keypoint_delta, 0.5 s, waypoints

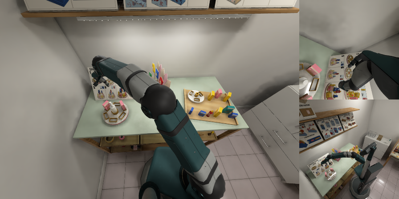R -312 481 493, 9 98 18, -86 -1 50, 34, tips 15 13 125, 15 81 126, 7 44 74. Base. Head 19 54. Camera 774, 0 80 59, 100 0 0

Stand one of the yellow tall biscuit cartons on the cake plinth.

R623420575503501479510501505t500499500i500501500m500500500 B500500500 E500500
